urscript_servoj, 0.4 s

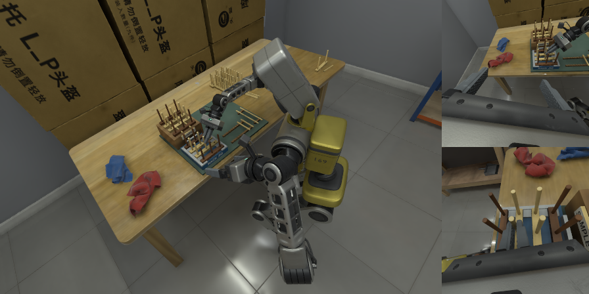R joints 86 27 -84 99 -85 46 -11, 463 79 112, 15 74 -65, 98 -19 1, 7. L joints 113 117 -31 136 -53 91 0, 204 335 347, 85 -16 -49, -37 -86 -36, 110. Torso joints 240. Base. Camera -46 695 912, 38 -56 -74, -89 -43 -13
servoj([1.4950, 0.4771, -1.4613, 1.7292, -1.4900, 0.8028, -0.1880]) # right
rq_move(238) # right
servoj([1.9782, 2.0408, -0.5446, 2.3817, -0.9228, 1.5817, -0.0064]) # left
rq_move(0) # left
set_torso([0.240])
set_base([0.000, 0.000, 0.0000])

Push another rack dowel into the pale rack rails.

servoj([1.4890, 0.4834, -1.4565, 1.7328, -1.4848, 0.7999, -0.1927]) # right
rq_move(195) # right
servoj([1.9754, 2.0376, -0.5405, 2.3796, -0.9232, 1.5834, -0.0044]) # left
set_base([0.000, 0.000, 0.0002])
